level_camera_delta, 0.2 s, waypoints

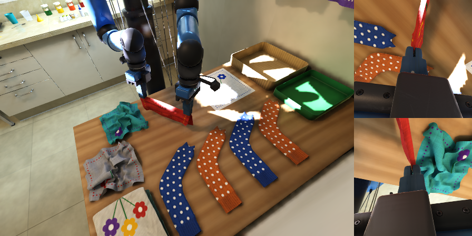R -189 476 532, -7 99 -12, -49 -14 -86, 2. L 1 476 423, -7 99 -12, 49 14 86, 2. Base. Camera 601, -7 77 63, 100 8 0

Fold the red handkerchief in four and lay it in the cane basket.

R500500500500500500498 L500500500500500500498
